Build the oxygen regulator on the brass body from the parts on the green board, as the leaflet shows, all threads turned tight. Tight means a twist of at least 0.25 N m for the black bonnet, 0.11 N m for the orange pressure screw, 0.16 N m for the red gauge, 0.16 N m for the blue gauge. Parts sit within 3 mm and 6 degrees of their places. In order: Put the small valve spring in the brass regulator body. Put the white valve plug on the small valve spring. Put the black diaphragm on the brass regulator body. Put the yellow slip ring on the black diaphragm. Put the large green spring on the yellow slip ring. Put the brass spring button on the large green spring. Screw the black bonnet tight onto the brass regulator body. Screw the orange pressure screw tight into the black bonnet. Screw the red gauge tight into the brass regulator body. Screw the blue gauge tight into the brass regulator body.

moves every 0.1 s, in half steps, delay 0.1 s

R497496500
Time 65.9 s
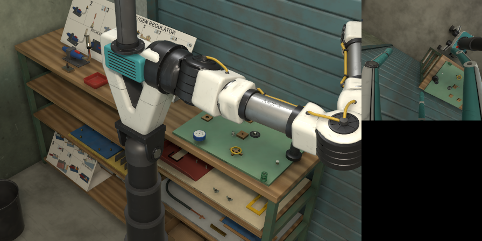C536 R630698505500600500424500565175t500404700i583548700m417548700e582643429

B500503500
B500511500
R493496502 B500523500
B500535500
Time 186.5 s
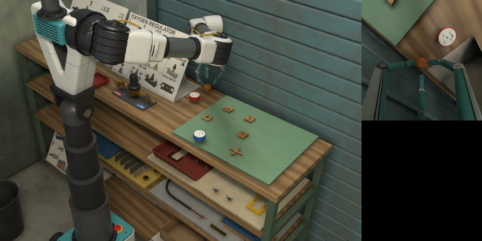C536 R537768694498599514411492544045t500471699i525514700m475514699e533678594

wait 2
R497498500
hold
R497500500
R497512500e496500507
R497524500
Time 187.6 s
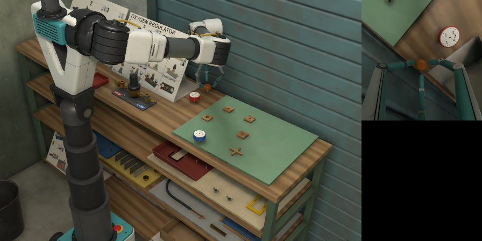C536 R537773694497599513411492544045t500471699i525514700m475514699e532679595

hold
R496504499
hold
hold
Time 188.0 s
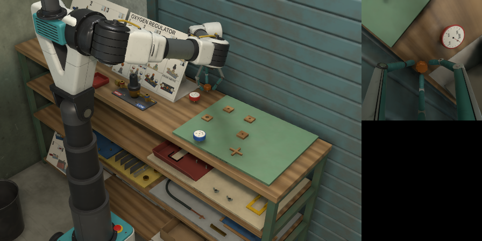C536 R537776694498599513411492544045t500471699i525514700m475514699e531681595

hold
Rt500502500i497499500m502499500
Rt500504500i495498500m504498500
Rt500504500i495498500m504498500
Rt500504500i495497500m504498500
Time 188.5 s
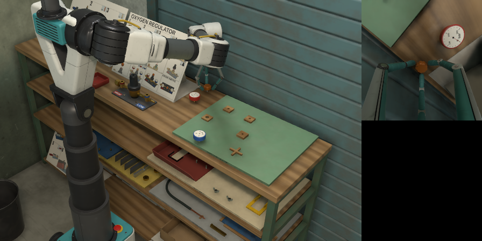C536 R537776694498599514411492544039t500474699i522513700m478513699e531681595

Rt500504500i495497500m504498500
Rt500504500i495497500m504498500
Rt500499500i500499500m504498500
Rt500503499i495497498m504498499
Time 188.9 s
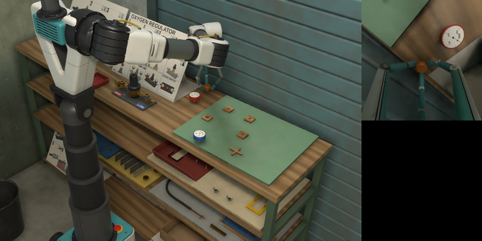C536 R537776694498599514411492544031t500477700i518511700m481511700e531681595

Rt500508498i490494496m508495497
Rt500511497i486493495m511494496
R497494500i488493496
R502478504500496500500i488492496
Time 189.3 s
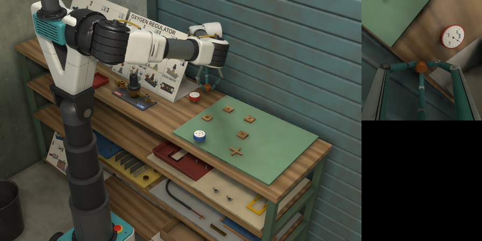C536 R537776694498599514411492544029t500478699i517511699m482510699e531681595

R505460504500488497500t500508498m511493496
R507444480498468496500
R504440449496448492500
R497448408495438493500
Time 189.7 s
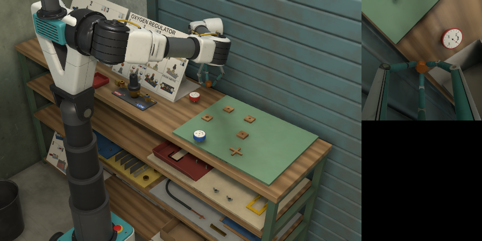C536 R538770693498599513406493534029t500478699i517510699m482510699e532678595

R486464381495436493500t500507498i491493497m508495497e555468398
R477474363495436493500t500508498i490493497m509495497
R473478359495436496500t500509498i489492496m511494497
R467480357495436496500t500510497i487491495m512493496
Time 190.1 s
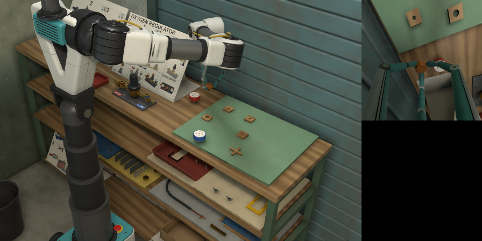C536 R537764674498599510400498499029t500478699i517510699m482510699e541673579

R460476361495432496500t500511497m513492496
R444472368494424495500
R425466384493414496500e515468421
R402460414493406496500e509470455
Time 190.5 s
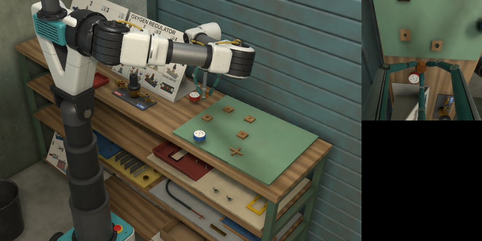C536 R530761651498600507409501459029t500478699i517510699m482510699e546669560

R383454446491402498500e505470497
R370454484491406498500
R366452515493414499500
R367456542494422500500
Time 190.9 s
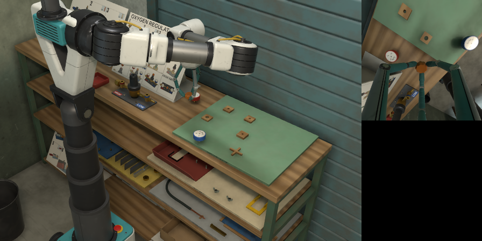C536 R511754643497600502443500418029t500478699i517510699m482510699e547665557

R370456560494430500500
R372458567496434502500
R374458571496438502500
R374460571495438503500e452480627
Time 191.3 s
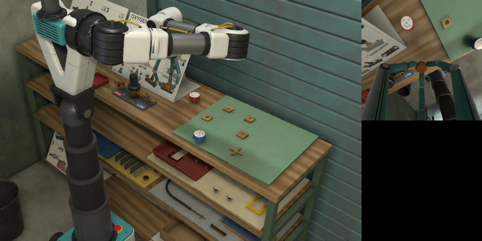C536 R490747652497600498480498402029t500478699i517510699m482510699e544663576

R375460573496438505500e442478627
R374458574496438505500
R377460574499438504500
R382470578499436504500
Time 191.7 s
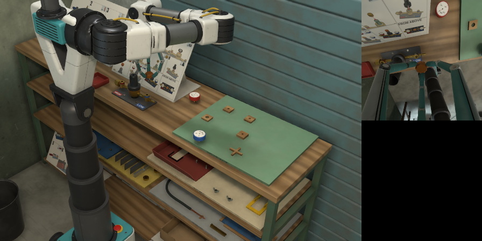C536 R470741664497600494516495401029t500478699i517510699m482510699e535659598

R395484581499436504500
R427510577498444506500
R461530564499456504500
R486538541500474503500
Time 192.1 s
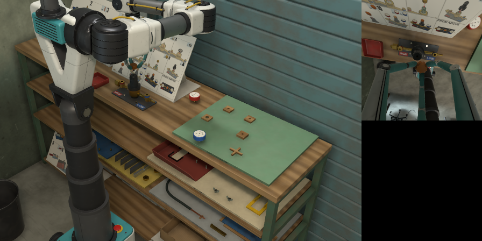C536 R455739677496600491548494413029t500478699i517510699m482510699e521658615

R496530520
hold
R497508500
hold
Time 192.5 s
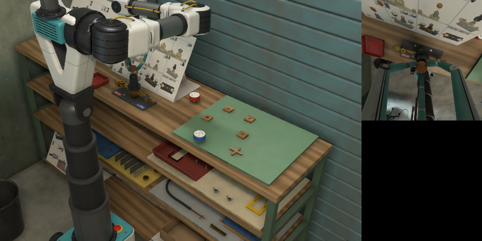C536 R454744681496600491555495417029t500478699i517510699m482510699e517662619

hold
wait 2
R498502499498498499500
R498506499
R498508499t500510497i487490495m512492495
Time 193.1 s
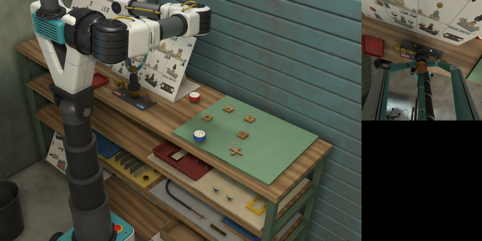C536 R454745681496600491556495417029t500478699i517510699m482510699e517662619

R498510499
R498510499
R497512500t500509498i489492497m510493497
R499512502t500507499i491493498m507495498
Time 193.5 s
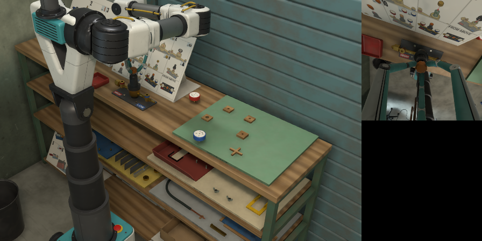C536 R454746680497600491556494418029t500477699i517510699m483510699e517663619

R497510500i491493497
R497506500t500508498
hold
hold
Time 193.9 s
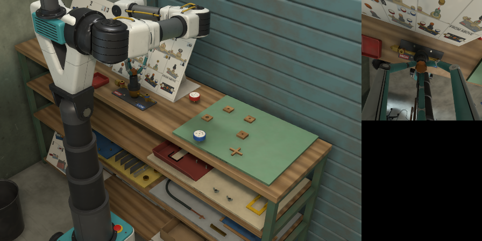C536 R454748680497600491556494417029t500477699i517510700m482510699e517664619

hold
hold
R497498497504548495500t500509498i489492496m510493497e508500494
R497498495509598489500t500511497i487490495m513491496
R495500493510634488500
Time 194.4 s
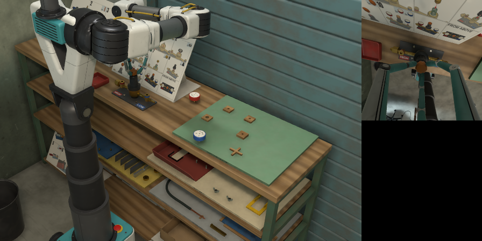C536 R454749680497600492545494411029t500478699i517510700m482510699e517664619

R495500493512648489500t500512496i485490494m513490495
R495500496508652491500t500514496i483489493m515489494
R496498499505652494500t500516495i481488492m517488493
R496498499503652497500t500518494i480488492e500522494
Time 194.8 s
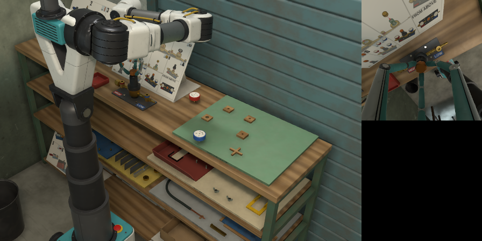C536 R454749680499600499465499406028t500477699i517509699m483509698e519667616

R496498499501654498500t500517495
R497498500500654500500
R496498502498654499500
R496498502498652499500
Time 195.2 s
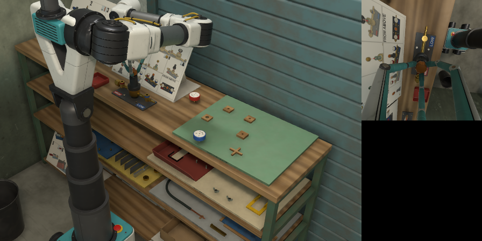C536 R454749680500600500406500466028t500478699i517509699m482510698e519671615

R496498502498652499500
R496498502500654500500
R497498500500654500500
R499498502500654500500
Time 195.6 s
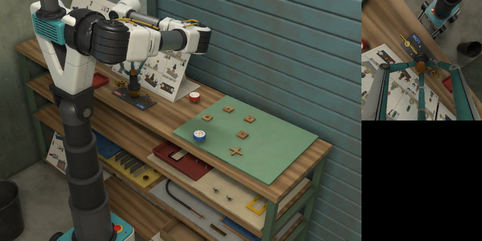C536 R454749681500600500414500550028t500477699i517509699m483509698e517678614

R499498502498652499500e487536494
R499498502498652499500
R499498502498654499500
R500498500500654500500e490528494
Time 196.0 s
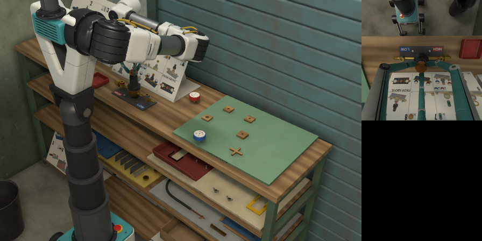C536 R454749681500600500482500598028t500477699i517509699m483510698e515684613

R500498500500654500500e498512496
R500498500500652500500e500508497
R500498500500652500500e504496498
R498498499500652500500
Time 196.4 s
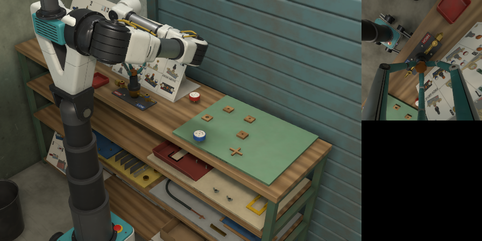C536 R454749681500600500564500577028t500477699i517509699m483509698e514688612

R498498499500654500500e494520492
R498498499500654500500
R498498499500646500500
R498498499500604500500
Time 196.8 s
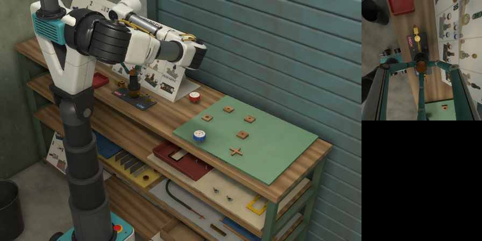C536 R455749681500600500600500501028t500477699i517509699m483509698e513691611

R498498499500558500500
hold
R497498500t500514496i484488493m513490496
Rt500512497i487490495m510492497
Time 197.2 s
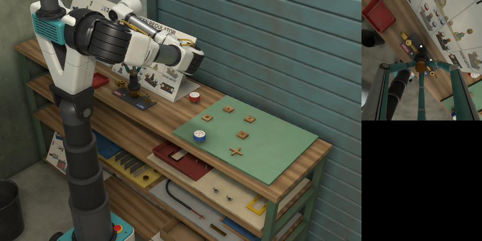C536 R455749680500600499594500466028t500477699i517509699m483509698e510695610

hold
R497498500501500498500t500506499i493495498m505496499
Rt500501500i499500500m501500500
R497498500501496498500t500499500i501501500m500501500
R497500500500488500500i501501500m499501500
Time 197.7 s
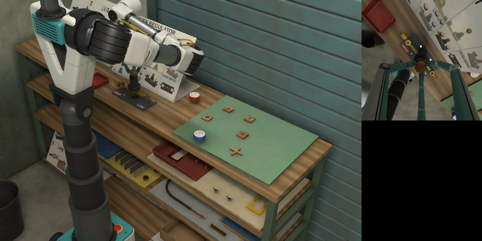C536 R455749680500600500594500466031t500476700i518510700m481510699e510695610

R497498500500460500500t500498499i502501499m499501499
R496498499500420500500t500498500i502501500m498501500e519468506
R496498499500384500500t500497500i502501500m498501500
R494498498500364500500t500499500i504503500m498501500
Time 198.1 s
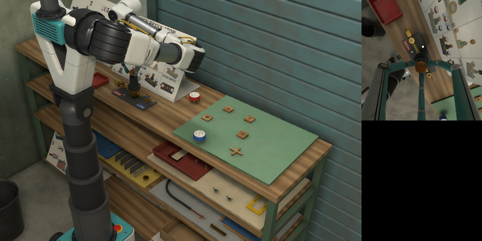C536 R455749681500600500600500493036t500473699i520511700m479511698e511693611

R494498500500358500500m498502501
R494496500499356502500m498502501
R497498500499354502500e519452508
R497498500499354502500
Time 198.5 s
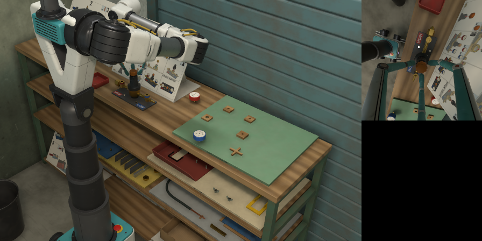C536 R454749681500600500574500567041t500473699i523514699m477513699e514686613

R498498499500354500500
R497498497500354500500
R496498499500354500500
R497498500500354500500
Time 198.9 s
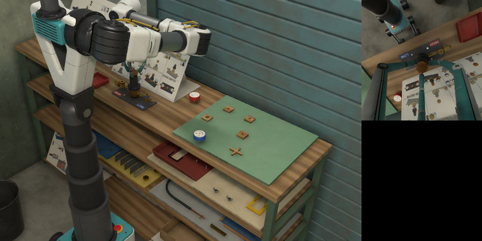C536 R454749680500600500500500600041t500473699i523514699m477513699e517679614

R497498500500354500500
R497498500500352500500e508462506
R497498500500352500500
R497498500500354500500
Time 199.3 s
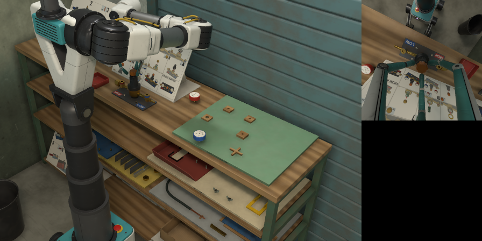C536 R454749680500600500426500567041t500473699i523514699m477513699e518674615

R497498500500354500500
R496498499500354500500
R497498500500354500500
R497498500500354500500e502468507
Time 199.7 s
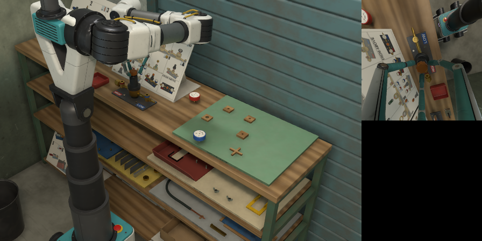C536 R454749681500600500400500491041t500473699i523514699m477513699e519669616

R498498499500354500500
R497498500500354500500
R497498497500354500500
R496498499500354500500
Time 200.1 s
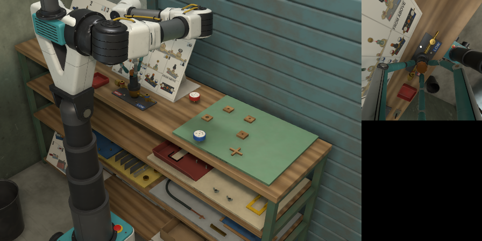C536 R454749681500600500432500427041t500473699i523514699m477513699e519664617

R497498500500378500500
R497498500501422498500
hold
hold
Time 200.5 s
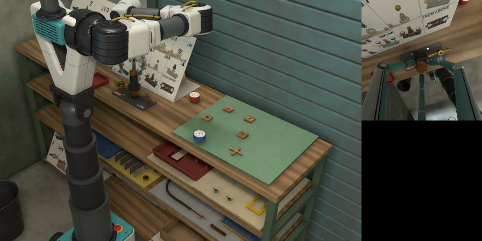C536 R454749681500600500498500400041t500473699i523514699m477513699e519661618

R497498500500496500500
hold
hold
hold
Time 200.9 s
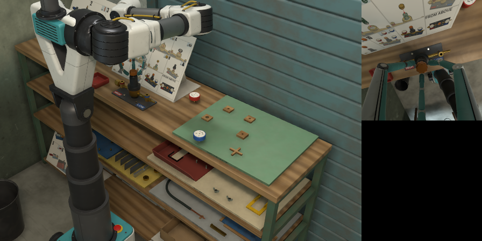C536 R454749681500600500501500400041t500473699i523514699m477513699e519661618

R498498499500502500500t500502500i498499500m502499500
Rt500504500i496497500m504498500
Rm504498500
R496498499500502500500t500504500i496498500m504498500
R496500499500506500500t500504500i496498500m504497500
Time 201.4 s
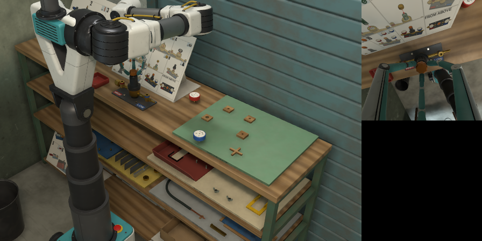C536 R454749680500600500501500400034t500476699i520511699m480512699e519661617

R497500500500516500500t500504500i496498500m499500500
R497500500500552500500t500503499i495497498m505497498e501500498
R497500500500594500500t500509497i487493495m513492495
R497498500498626499500t500511496i485492494m516490494
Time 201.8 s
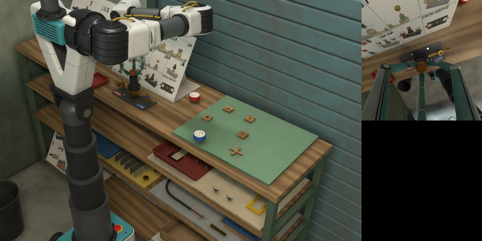C536 R454749680500600500490500400031t500478699i519510700m481512700e519661617

R497498500498640499500t500510497m515491495
R497498500500644500500t500511497i484492495m515491495
R497498500501646498500t500512497i482490494m517489494
R497498500501646498500t500514496i480489493m519488493
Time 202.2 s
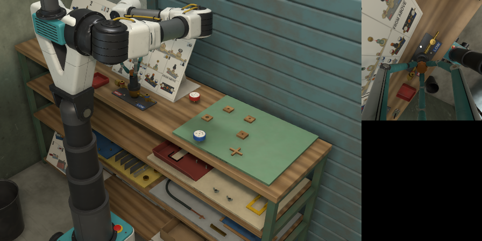C536 R454749681500600500426500433029t500479699i518510699m482511699e519664617

R497498500498646499500i479489492m520487493e498522496
R497498500500646500500
R497498500500646500500i478489492
R497498500500646500500
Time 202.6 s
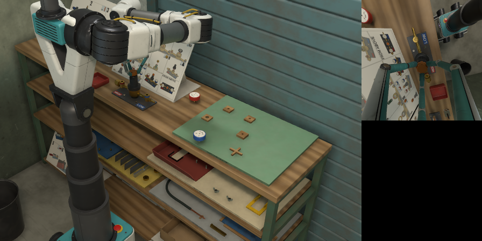C536 R454749681500600500400500510028t500480699i518510699m482511699e519668616

R497498500500646500500
R497498500500646500500
R497498500500646500500
R497498500500646500500e494528495
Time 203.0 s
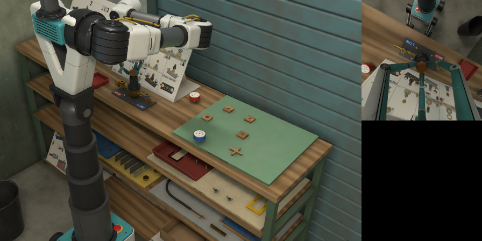C536 R454749681500600500440500580028t500479699i518510699m482511699e518674615

R497498500498646499500
R497498500498646499500
R497498500500646500500
R498498499501646498500
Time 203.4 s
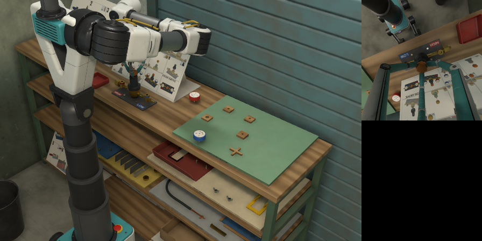C536 R454749681500600500519500598028t500479699i518510699m482510699e517679614

R498498499501644498500
R497498500500644500500e487540491
R497498500500646500500
R498498499500646500500
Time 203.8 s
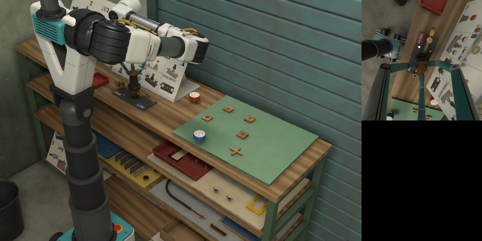C536 R454749681500600500579500562028t500479699i518510699m482510699e514687612

R497498500500638500500
R496498499500600500500
R497498500498556499500
hold
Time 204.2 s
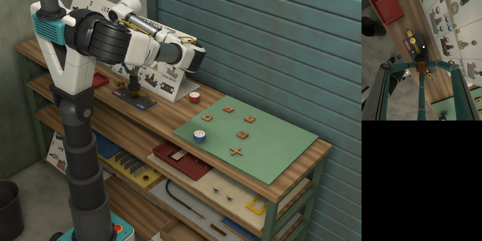C536 R454749681499600500598501480028t500479699i518510699m482510699e511694611

hold
hold
hold
Rt500507498i489495497m511494497
R497498497501498498500t500501500i500500501m500500501
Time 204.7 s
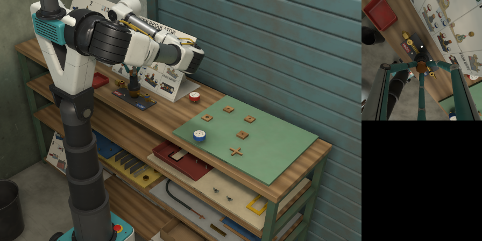C536 R454749681500600499596500470028t500479699i517510699m482510699e510695611

R497498497501492498500t500499500i501500500m499500500
R498500499500478500500t500499500i501501500m499500500
R497500500500440500500t500498499i501501499m498501499e516474503
R497498500500400500500t500498500i502501500
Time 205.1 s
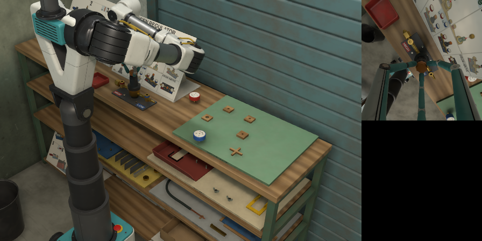C536 R454749680500600500597500475032t500477699i519511700m480511700e511694611

R497498500500372500500t500497500i503501500m497502500
R496498499500360500500i503502500
R497498500499356502500
R498498499500354500500m499501500e519454506
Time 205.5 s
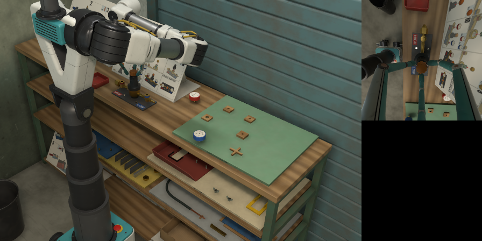C536 R454749681500600500593500537039t500474699i522513700m477513699e514688612

R498498499499354502500t500499501
R497498500500354500500
R497498500500354500500
R497498500500354500500
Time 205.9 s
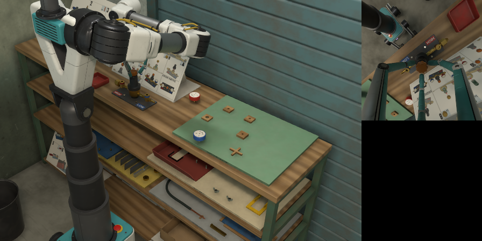C536 R454749680500600500526500597041t500473700i523514699m477514700e516681613

R497498500500354500500e509462508
R497498497500354500500
R497498500500354500500
R497498500500354500500
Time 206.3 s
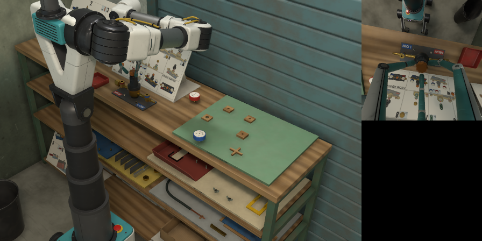C536 R454749681500600500455500589041t500473700i523514699m477514700e518675615

R497498500500354500500
R497498500498354499500
R496498499498354499500e505464507
R496498499500354500500
